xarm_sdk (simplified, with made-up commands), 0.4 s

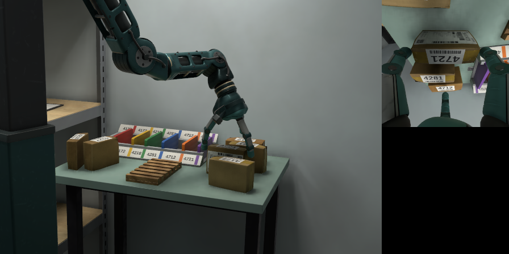R 539 -167 92, 27 4 -96, 33 93 14, 148, tips 0 -82 153, 72 41 152, -72 41 152. Base. Camera -704 -906 455, 79 57 -22, 59 -81 2
arm.set_servo_cartesian([539.0, -167.1, 91.6, 172.0, 13.7, 158.5])
arm.set_gripper_position(850)
arm.move_thumb(0.0, -82.2, 152.6)
arm.move_index(71.5, 41.3, 152.2)
arm.move_middle(-71.6, 41.3, 152.2)
base.move(0.0, 0.0, 0.0)

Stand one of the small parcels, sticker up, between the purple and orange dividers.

arm.set_servo_cartesian([537.8, -167.8, 91.5, 172.0, 13.7, 158.5])
arm.set_gripper_position(777)
arm.move_thumb(0.0, -76.0, 152.7)
arm.move_index(65.3, 37.6, 152.3)
arm.move_middle(-65.4, 37.7, 152.4)
